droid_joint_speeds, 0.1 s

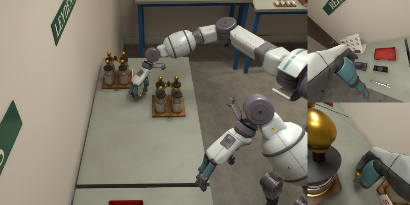R joints 117 104 -104 78 120 -42 -42, 475 -884 32, 0 0 -100, 100 2 0, 32, tips 22 32 153, 30 84 155, 6 85 154. L joints 114 16 -49 97 47 -114 55, 777 -31 401, 0 0 -100, -100 0 0, 119, tips 22 14 152, 30 -130 154, 6 -130 154. Torso joints 383. Base. Camera 1322 352 1243, -46 -60 -65, -79 62 -1

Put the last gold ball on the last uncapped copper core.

[-0.01, 0.00, -0.04, -0.01, 0.04, 0.04, -0.04, 0.73, 0.000, 0.000, 0.000, 0.000, 0.000, 0.000, 0.000, 0.000, 0.000, 0.00, 0.00, 0.00, 0.00, 0.00, 0.00, 0.00, 0.00, 0.000, 0.000, 0.000, 0.000, 0.000, 0.000, 0.000, 0.000, 0.000, 0.000, 0.000, 0.000, 0.00]
